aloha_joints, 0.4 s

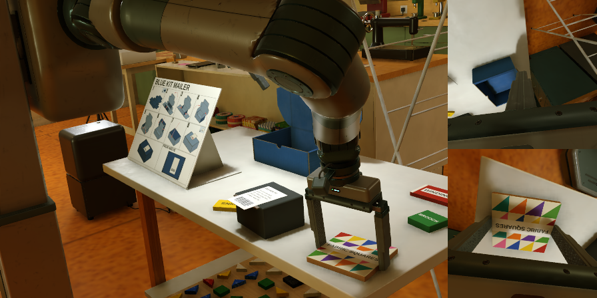R joints 51 82 -91 121 57 -52 37, 399 -465 16, 15 4 -99, -23 97 0, 128. L joints 82 47 -89 72 112 -57 -76, 771 285 208, 26 -52 -81, 96 5 27, 0. Torso joints 775. Base. Camera -246 -1100 516, 49 82 -29, 84 -54 -10
[1.424, 0.818, -1.558, 1.249, 1.951, -0.986, -1.323, 0.00, 0.898, 1.438, -1.592, 2.115, 0.986, -0.914, 0.638, 1.00, 0.775, 0.000, 0.000, 0.000]

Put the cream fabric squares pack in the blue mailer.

[1.424, 0.818, -1.558, 1.249, 1.951, -0.986, -1.322, 0.02, 0.913, 1.449, -1.580, 2.135, 1.006, -0.937, 0.633, 0.95, 0.775, 0.000, 0.000, 0.000]
